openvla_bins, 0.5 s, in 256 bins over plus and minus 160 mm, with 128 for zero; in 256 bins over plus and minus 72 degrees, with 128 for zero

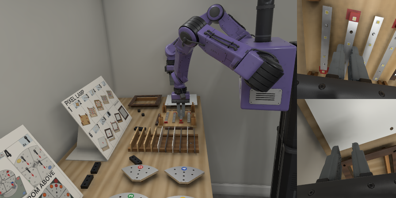R 161 -108 1489, 8 94 33, -33 34 -88, 23. L 180 82 1227, 9 94 34, -98 2 19, 13. Base. Camera 531, -8 -94 -33

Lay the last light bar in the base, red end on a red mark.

128 128 128 128 128 128 63 128 131 130 128 128 128 0 128 128 128
